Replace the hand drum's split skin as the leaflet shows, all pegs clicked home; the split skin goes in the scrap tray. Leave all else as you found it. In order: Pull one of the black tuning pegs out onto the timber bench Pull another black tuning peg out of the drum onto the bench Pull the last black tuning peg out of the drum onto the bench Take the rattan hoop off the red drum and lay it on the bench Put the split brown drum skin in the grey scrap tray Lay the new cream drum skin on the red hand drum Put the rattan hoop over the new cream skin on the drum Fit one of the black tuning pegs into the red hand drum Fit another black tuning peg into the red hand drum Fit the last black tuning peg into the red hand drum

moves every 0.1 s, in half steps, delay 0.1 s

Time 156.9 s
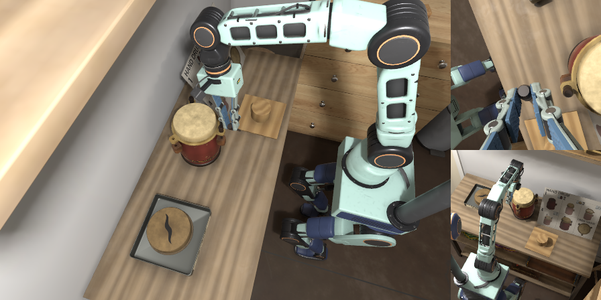C561 R500661361514597479408521534017e575584350

R403430515458486531500
R391450517458488531500
R386472519461488530500
R388504518473492522500
R395530517485498513500
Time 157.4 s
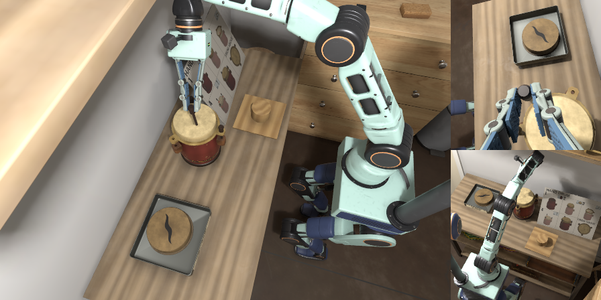C561 R473647365495584447401504516017e559596365

R413554513493500505500
R436570508
R458570504499502502500
R477566502
R492542503
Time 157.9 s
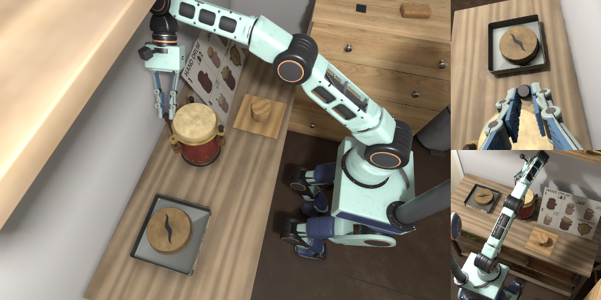C561 R455663368492582443401501515017e541619373

R497516501
hold
hold
R500502500
R499504502
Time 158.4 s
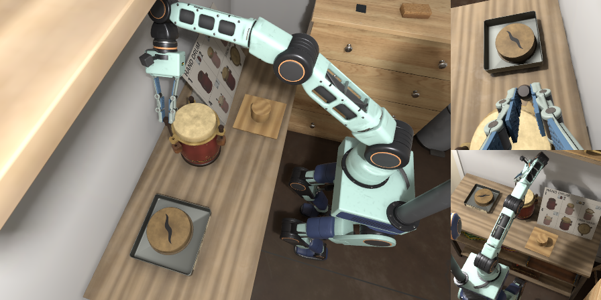C561 R455665368491582443401501516017e541618373

R499508502
R499512502499500497500
R500512500
R500512500
R500510500
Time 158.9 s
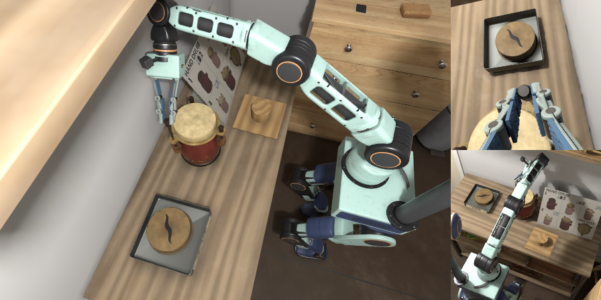C561 R455668368493582443401502516017e540620373

R502512501
R500512500
R500510500
R500512500
R500512500
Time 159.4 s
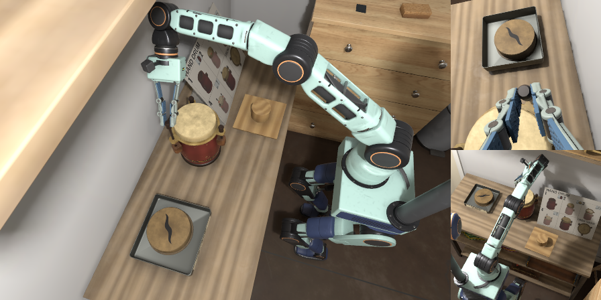C561 R455671368492582443401502516017e541619373

R500510500
R500510500
R500512500
R500512500
R500512500
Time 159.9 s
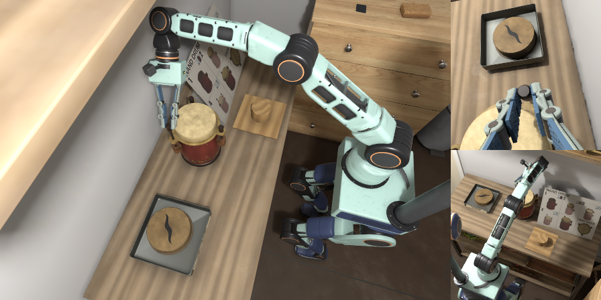C561 R455674368492582443401502516017e541619373

R500510500
R500510500
R500512500
R500512500
R500512500
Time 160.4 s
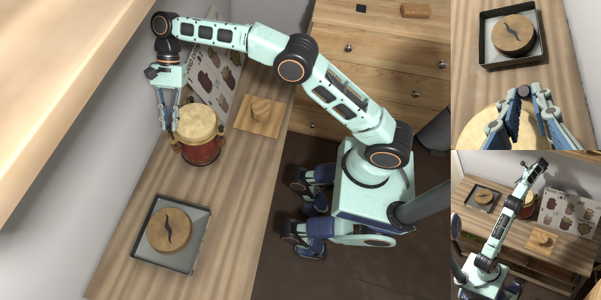C561 R455677368492582443401502516017e541619374

R500512500
R500514500
R500514500
R500514500
R500516500
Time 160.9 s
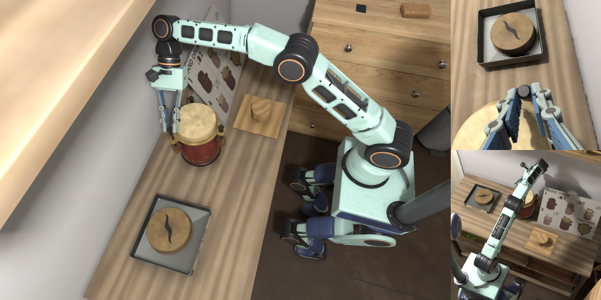C561 R455679368492581443401501516017e541619374

R498518499
R498522499
R498526499
R500524500
R501522498504504497500
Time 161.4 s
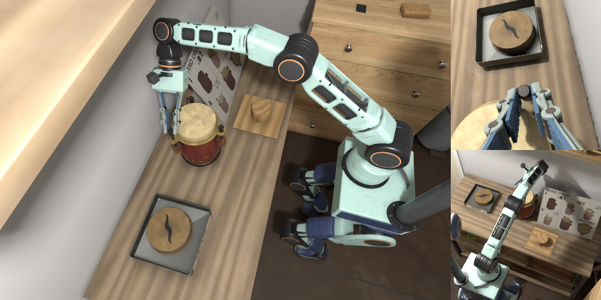C561 R455682368492581442401501516017e541619374

R499520497507510495500
R501516498513518491500
R501514498517526488500e512462459
R503514499520530487500
R504514497521532486500
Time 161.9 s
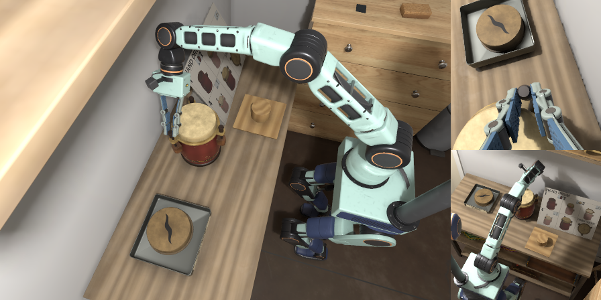C561 R455683368487587453406504534017e544610367

R504514497521532486500
R502512496521532486500
R502512496519532485500
R504514497519532485500
R504514497519532485500
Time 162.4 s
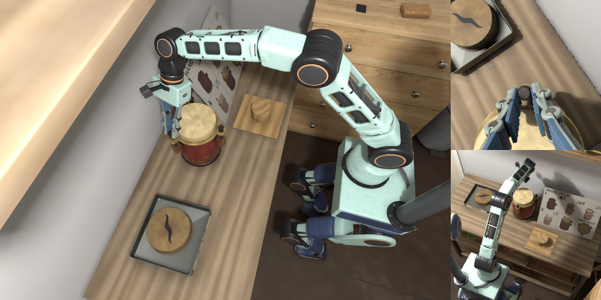C561 R455684367485595472419505559017e547604358

R504514497521530486500
R504514497515524487500
R503516499512518490500
R503518499506510492500
R503520499
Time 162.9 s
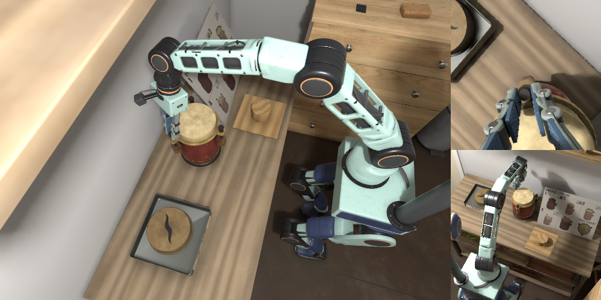C561 R455685366488599488435501576017e546603349

R504522502
R504522502
R502522501
R502522501
R502522501
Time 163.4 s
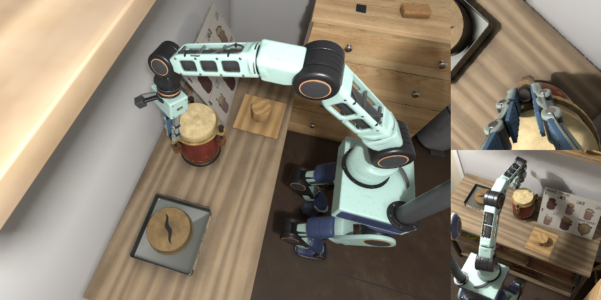C561 R455687366489599488435502576017e546604349

R502524501
R502528501
R503532499
R500502500501500498500
hold
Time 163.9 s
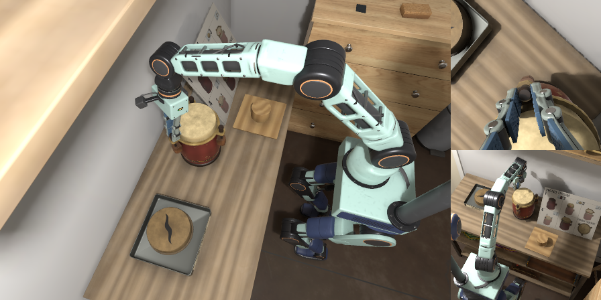C561 R455688366488599488435501576017e546603349

hold
hold
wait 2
R502502501499500497518
hold
hold
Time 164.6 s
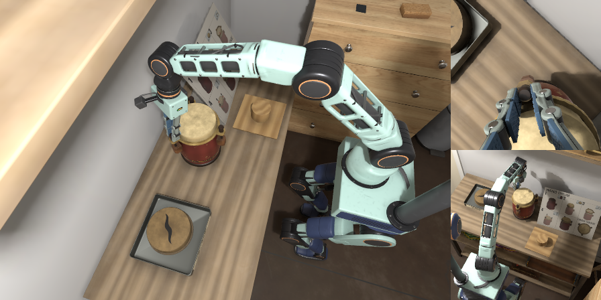C561 R455688366489599488435502576017e546604349

hold
hold
hold
hold
R500498500
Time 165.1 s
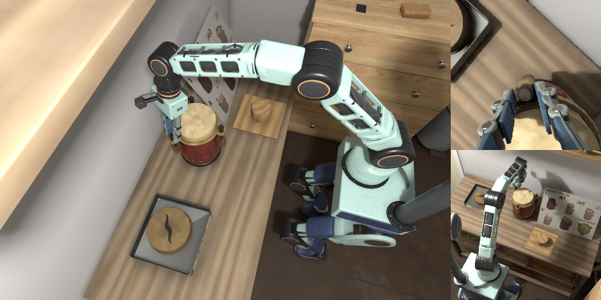C561 R456688367490599488435502576034e546604349

hold
hold
R500488500
R502466501
R508446502500500500535
R515438501
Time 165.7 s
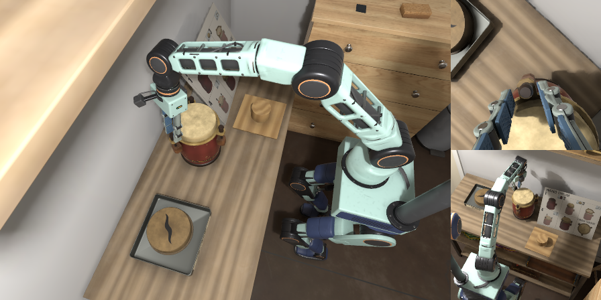C561 R456684367490599488435502576035e546603349

R527432495
R542422492
R548416488
R540416491
R525438495
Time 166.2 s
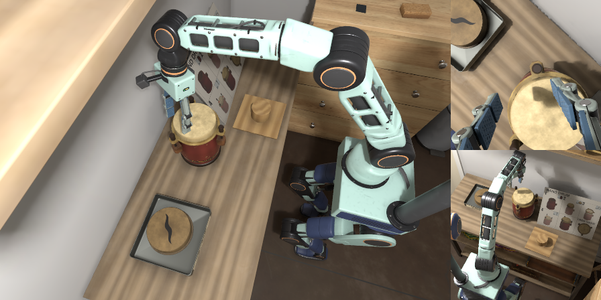C561 R465664365489599488435502576070e556595348

R511470496
hold
hold
hold
hold
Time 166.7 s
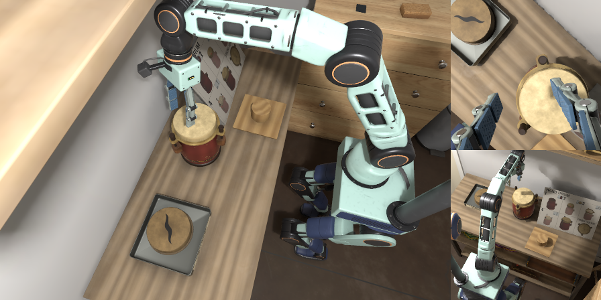C561 R468656364490599488435502576070e559592347

hold
hold
hold
hold
hold
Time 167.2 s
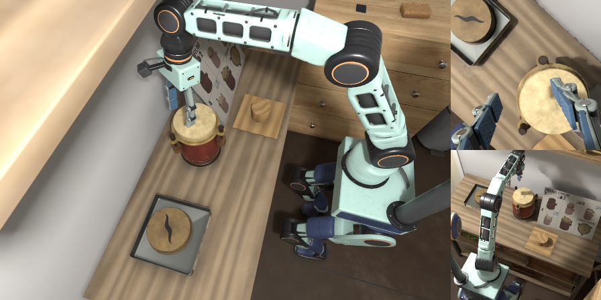C561 R468656364490599488435503576070e559592347

hold
hold
hold
hold
hold
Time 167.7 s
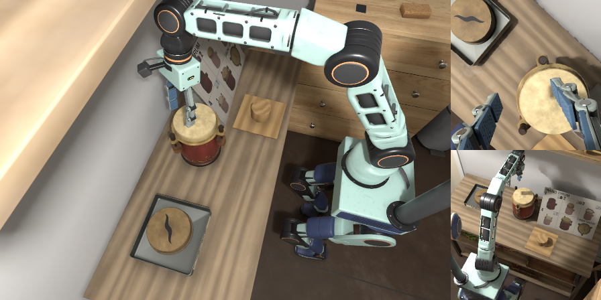C561 R468656364490599488435503576070e559592347

done
